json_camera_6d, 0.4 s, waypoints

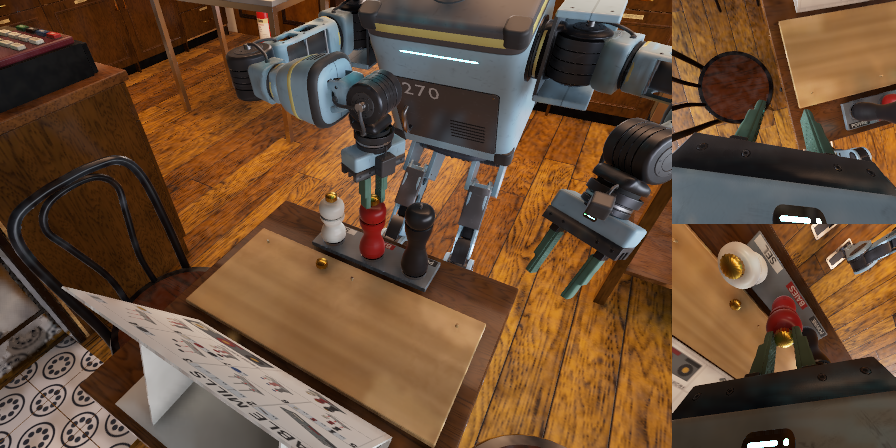R 73 -50 806, 5 75 66, 83 -39 39, 24. L 323 80 615, -37 84 41, -53 -55 65, 50. Base. Camera 1430, -5 -75 -66
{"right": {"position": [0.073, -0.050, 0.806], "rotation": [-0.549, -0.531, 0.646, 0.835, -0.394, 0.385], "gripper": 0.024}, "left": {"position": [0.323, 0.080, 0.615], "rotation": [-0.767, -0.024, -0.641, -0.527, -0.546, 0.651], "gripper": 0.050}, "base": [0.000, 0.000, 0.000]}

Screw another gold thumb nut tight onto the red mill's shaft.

{"right": {"position": [0.073, -0.050, 0.807], "rotation": [0.294, -0.641, 0.709, 0.955, 0.163, -0.249], "gripper": 0.009}, "left": {"position": [0.323, 0.080, 0.615], "rotation": [-0.768, -0.023, -0.641, -0.527, -0.546, 0.651], "gripper": 0.050}, "base": [0.000, 0.000, 0.000]}
